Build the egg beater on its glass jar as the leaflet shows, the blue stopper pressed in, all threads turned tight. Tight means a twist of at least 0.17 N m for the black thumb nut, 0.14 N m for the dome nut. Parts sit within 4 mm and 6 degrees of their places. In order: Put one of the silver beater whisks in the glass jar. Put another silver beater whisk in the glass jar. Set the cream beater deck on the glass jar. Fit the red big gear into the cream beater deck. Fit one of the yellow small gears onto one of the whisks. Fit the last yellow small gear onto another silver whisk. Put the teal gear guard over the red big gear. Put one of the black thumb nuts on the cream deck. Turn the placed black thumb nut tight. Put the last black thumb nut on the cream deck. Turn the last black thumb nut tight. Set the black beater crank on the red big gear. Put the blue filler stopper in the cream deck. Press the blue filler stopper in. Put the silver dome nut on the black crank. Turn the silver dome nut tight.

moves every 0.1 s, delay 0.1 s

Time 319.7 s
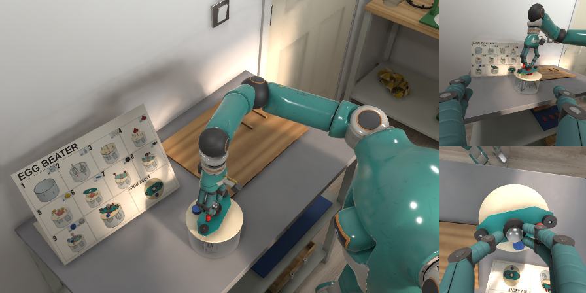C546 R497751436500600500446501416029t500477645i512523647m488522646e525709503 L516741351451508587587500549126t500575645i512426647m488426647e607779301

R500500500500500500500
hold
R500500500t500503500i500495499m500496500
Ri500494499
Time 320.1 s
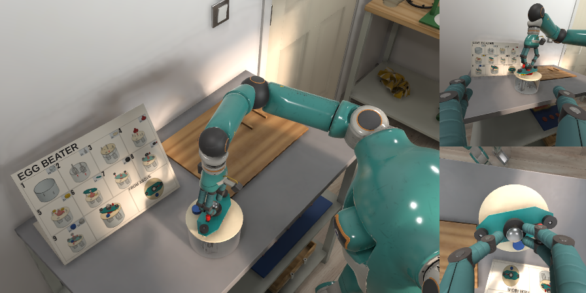C546 R497751436500600500447501415029t500477645i512523647m488522646e525709503 L516741351451508587587500549126t500575645i512426647m488426647e607779301

R500500499t500504501i500494500m500496501
Rt500504500i500498500m500496500
Rt500504500i500501500m500495500
Rt500505500m500494500
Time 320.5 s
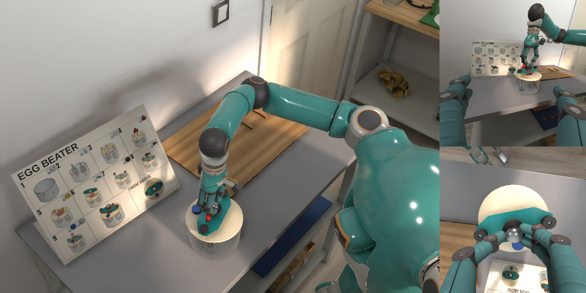C546 R497751436500600500447501415020t500481645i512519647m488518647e525709503 L516741351451508587587500549126t500575645i512426647m488426647e607779301

Rt500503499i500496499m500497499
Rt500508497i500491498m500493497
Rt500514494i500487496m500489495
Rt500515493i500488496m500487495
R500500500500502500500t500511496i500491498m500491497
R500500500500514500500e501495501
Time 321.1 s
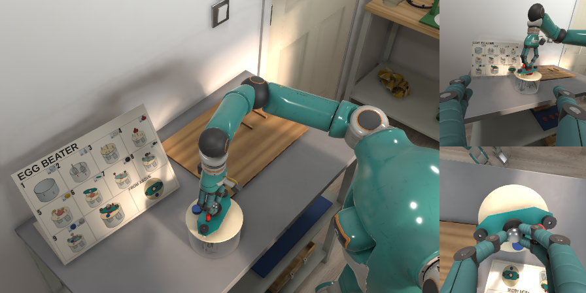C546 R497751436500600501447501415016t500483645i512517646m488516646e525709503 L516741351451508587587500549126t500575645i512426647m488426647e607779301

R500500500500529500500
R501500500500544500500i500492497
R501500499500553500500
R501500499500558500500
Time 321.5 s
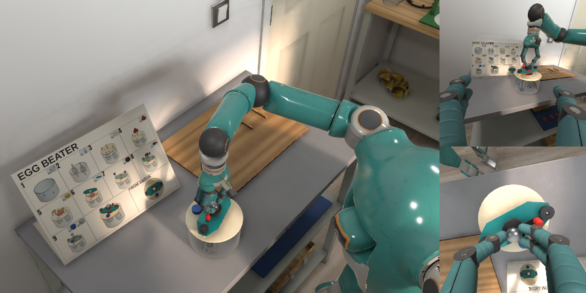C546 R497751436500600500418500442016t500483645i512517647m488516646e525707503 L516741351451508587587500549126t500575645i512426647m488426647e607778301

R500500499500559500500
R500500499500559500500
R500500498500559500500
R500500498500559500500
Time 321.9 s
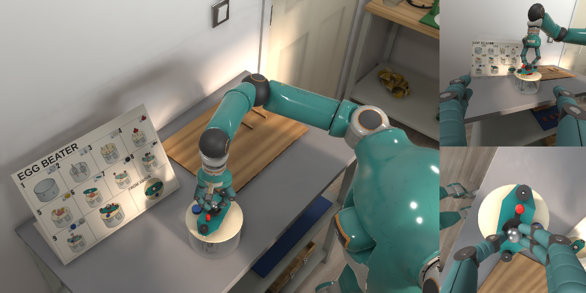C546 R497751435500600501403500524016t500483645i512517646m488516646e525706503 L516741351451508587587500549126t500575645i512426647m488426647e607778301

R499500499500559500500e501494501
R499500499500559500500
R499500499500559500500
R498500499500559500500
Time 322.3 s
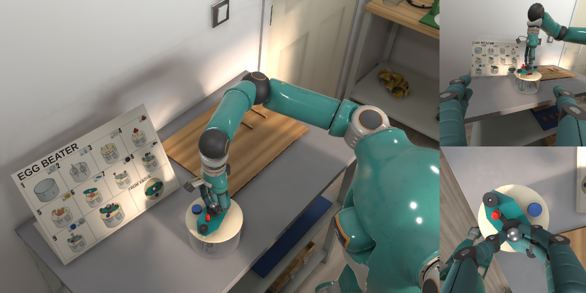C546 R497751435501600501456500590016t500483645i512517646m488516646e525704503 L516742351451508587587500549126t500575645i512426647m488426647e607779301

R498500500500557500500
R499500500500546500500
R499500500500534500500m500491497
R500500500500500500500t500513495i500491497m500489496
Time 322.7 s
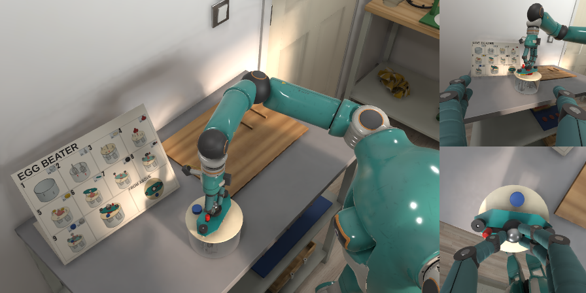C546 R496751435500600500532500595016t500483645i512516646m488516647e525703502 L516741351451508587587500549126t500575645i512426647m488426647e607779301

hold
hold
hold
hold
